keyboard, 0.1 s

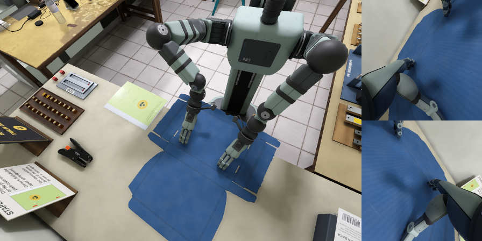R -3 806 377, -3 100 -7, -42 -8 -91, 81, tips 10 -31 89, 18 110 90, 3 111 91, -11 111 88. L 165 806 256, -5 100 -6, 71 8 70, 81, tips 13 32 88, 17 -110 90, 3 -111 91, -10 -111 88. Base. Camera 1606, -6 87 48, 100 6 0

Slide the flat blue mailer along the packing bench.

R> r1 x1 thumb 1 0 0 L> r1
